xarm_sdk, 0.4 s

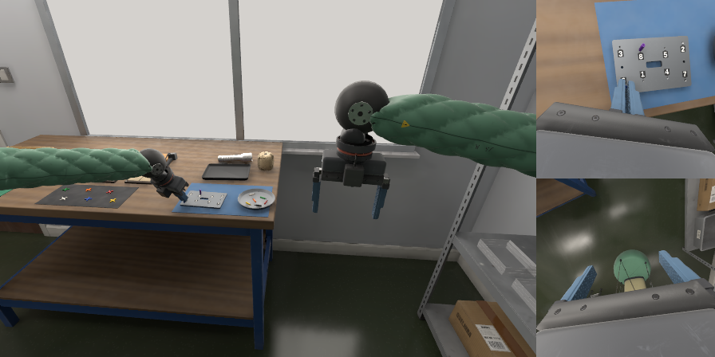R 639 -49 230, 0 0 -100, 0 -100 0, 110. L 905 475 31, 49 -12 -86, -25 -97 0, 4. Camera 153 20 550, 87 17 -47, 19 -98 0
right.set_servo_cartesian([639.2, -49.4, 229.8, 179.9, 0.1, 0.0])
right.set_gripper_position(850)
left.set_servo_cartesian([904.8, 474.8, 30.6, -179.7, -30.3, -14.8])
left.set_gripper_position(33)

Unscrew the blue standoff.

right.set_servo_cartesian([639.3, -48.4, 230.3, 179.9, 0.1, 0.0])
left.set_servo_cartesian([905.1, 472.6, 29.5, -179.8, -29.8, 18.3])
left.set_gripper_position(2)
